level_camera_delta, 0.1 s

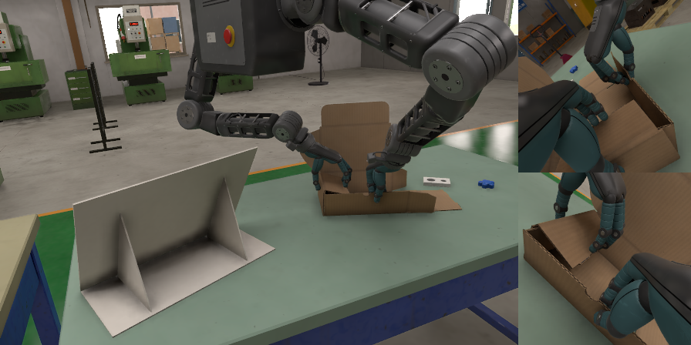R 300 464 990, 0 100 0, -16 0 99, 0, tips 17 39 123, 20 52 125, 5 50 123, -12 48 122. L 189 448 1069, 11 99 -1, -99 11 5, 66, tips 15 -7 125, 21 -87 126, 4 -89 125, -13 -88 121. Base. Camera 521, -2 35 94, 100 7 0

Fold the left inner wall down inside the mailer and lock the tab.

R501508498499500499500t502530485i500479490m500494497r500500500 L497504500500500502500t500500500i500500500m500500501r500499500
